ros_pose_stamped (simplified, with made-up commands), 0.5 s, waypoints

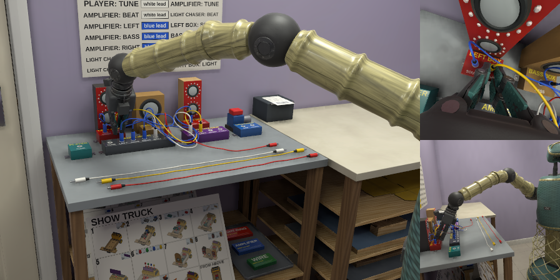R 1111 -228 56, 40 -25 -88, -53 -85 0, 11. Base. Camera 131 739 503, 51 -79 -34, -83 -55 3
pose: {position: {x: 1.1108, y: -0.2283, z: 0.0559}, orientation: {x: 0.933, y: -0.265, z: 0.236, w: 0.067}}
gripper: {position: 0.0106}
base: {forward: 0.0000, left: 0.0000, turn_left: 0.000}

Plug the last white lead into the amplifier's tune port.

pose: {position: {x: 1.1063, y: -0.2266, z: 0.0663}, orientation: {x: 0.932, y: -0.265, z: 0.237, w: 0.067}}
gripper: {position: 0.0235}
